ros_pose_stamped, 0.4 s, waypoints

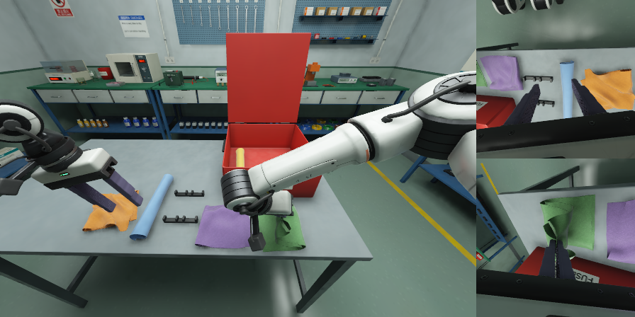R 452 -131 897, 36 -50 -79, 32 86 -40, 4. L 432 310 966, 13 -20 -97, -8 97 -22, 70. Base. Head 0 36. Camera 157 0 1317, 81 0 -59, 0 -100 0
right_pose: {position: {x: 0.4515, y: -0.1309, z: 0.8968}, orientation: {x: 0.115, y: 0.938, z: -0.240, w: 0.223}}
right_gripper: {position: 0.0037}
left_pose: {position: {x: 0.4324, y: 0.3097, z: 0.9659}, orientation: {x: -0.048, y: 0.991, z: -0.106, w: 0.061}}
left_gripper: {position: 0.0700}
base: {forward: 0.0000, left: 0.0000, turn_left: 0.000}
head: {pan: 0.001, tilt: 0.630}

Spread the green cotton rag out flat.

right_pose: {position: {x: 0.4508, y: -0.1378, z: 0.9017}, orientation: {x: 0.117, y: 0.941, z: -0.225, w: 0.225}}
right_gripper: {position: 0.0019}
left_pose: {position: {x: 0.4322, y: 0.3097, z: 0.9661}, orientation: {x: -0.048, y: 0.991, z: -0.106, w: 0.061}}
base: {forward: 0.0001, left: 0.0000, turn_left: 0.000}
head: {pan: 0.001, tilt: 0.632}
